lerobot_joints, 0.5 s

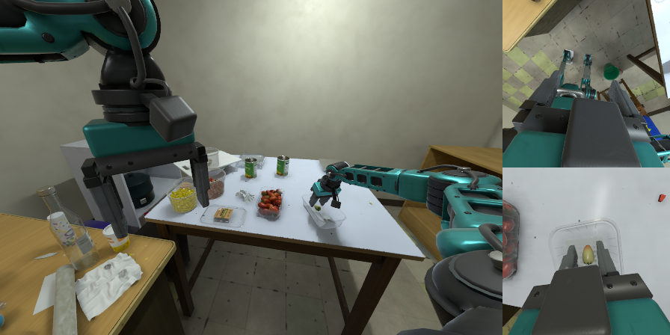R joints 54 80 -69 68 -96 52 -165, 455 -641 35, 36 -17 -92, -42 -91 0, 38. L joints 120 4 -85 89 -60 97 -92, 341 -63 332, 0 0 -100, 0 -100 0, 94. Torso joints 173. Camera 116 -53 482, 75 -52 -41, -57 -82 0
{"right_j1.pos": 54.2, "right_j2.pos": 80.5, "right_j3.pos": -69.5, "right_j4.pos": 68.4, "right_j5.pos": -95.6, "right_j6.pos": 51.6, "right_j7.pos": -165.4, "right_grip.pos": 41, "left_j1.pos": 119.9, "left_j2.pos": 4.1, "left_j3.pos": -84.9, "left_j4.pos": 88.7, "left_j5.pos": -60.1, "left_j6.pos": 97.0, "left_j7.pos": -92.1, "left_grip.pos": 100, "t1.pos": 173.3}

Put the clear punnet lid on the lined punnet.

{"right_j1.pos": 55.5, "right_j2.pos": 81.5, "right_j3.pos": -68.5, "right_j4.pos": 69.7, "right_j5.pos": -96.0, "right_j6.pos": 53.9, "right_j7.pos": -165.2, "right_grip.pos": 41, "left_j1.pos": 119.9, "left_j2.pos": 4.1, "left_j3.pos": -84.9, "left_j4.pos": 88.7, "left_j5.pos": -60.1, "left_j6.pos": 97.0, "left_j7.pos": -92.1, "left_grip.pos": 100, "t1.pos": 173.4}
